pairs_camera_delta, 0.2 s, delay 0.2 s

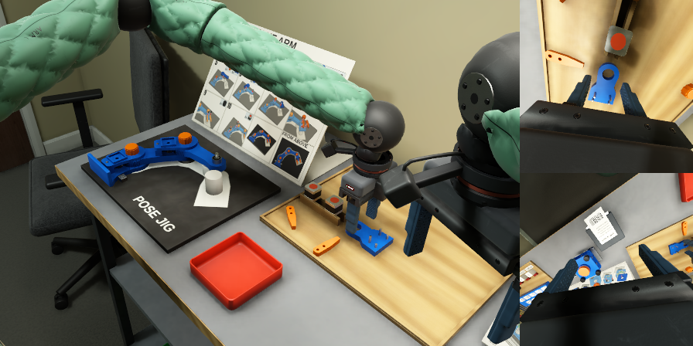R 194 109 477, -1 82 58, -42 -53 74, 110. L 199 90 936, -1 81 58, 73 -39 56, 54. Base. Camera 663, 1 -81 -58

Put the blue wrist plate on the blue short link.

R: position x=+0 y=+0 z=+0 | L: position x=+1 y=+17 z=+13 rotation rx=-0.4 ry=+1.2 rz=+0.7 | base forward=+0 left=+0 turn_left=+0.0
